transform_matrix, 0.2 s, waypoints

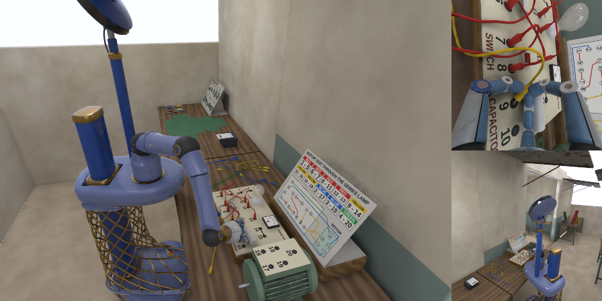R 518 -221 69, 44 69 -57, 88 -22 42, 6, tips 0 -14 132, 7 7 130, -6 8 131. Base. Camera 472 -1036 909, -3 88 -48, 100 3 1
matrix: -0.163 0.883 0.440 0.518 0.687 -0.218 0.693 -0.221 0.708 0.416 -0.571 0.069; gripper: 0.006; thumb: 0.000 -0.014 0.132; index: 0.007 0.007 0.130; middle: -0.006 0.008 0.131
base: 0.000 0.000 0.000

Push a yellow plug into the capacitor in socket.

matrix: -0.170 0.890 0.424 0.520 0.682 -0.205 0.702 -0.220 0.712 0.408 -0.572 0.067; gripper: 0.000; thumb: 0.000 -0.004 0.126; index: 0.000 0.000 0.125; middle: 0.000 0.000 0.124
